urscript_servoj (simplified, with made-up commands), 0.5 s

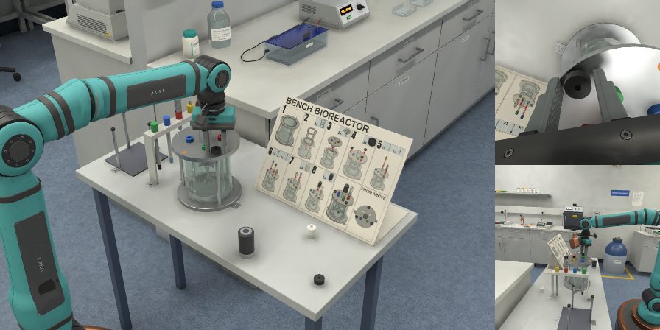R joints -15 -4 103 -1 80 -39, 602 143 202, 1 -1 -100, -81 58 -1, 35. Camera -20 -1125 1072, 41 73 -55, 86 -51 -3
servoj([-0.2629, -0.0622, 1.8037, -0.0102, 1.3934, -0.6878])
rq_move(175)

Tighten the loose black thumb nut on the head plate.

servoj([-0.2620, -0.0604, 1.8014, -0.0082, 1.3993, -1.9814])
